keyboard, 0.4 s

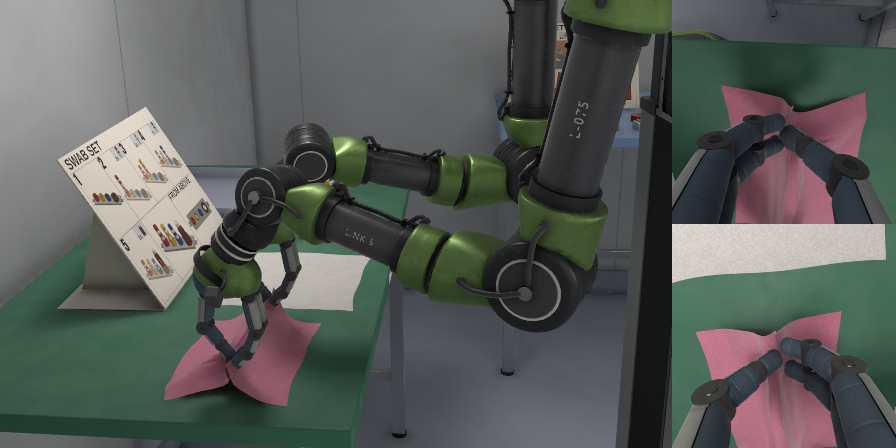R -122 533 1211, 0 100 0, 98 0 -19, 0, tips 0 -10 146, 12 5 147, -12 6 147. L -160 532 1018, 0 100 0, -98 0 20, 0, tips 0 5 146, 12 -8 147, -12 -6 148. Base. Camera 595, -1 33 94, 100 4 0

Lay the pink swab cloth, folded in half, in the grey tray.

R> a14 r77 s5 q1 j1 L> a7 r77 s6 q2 j1
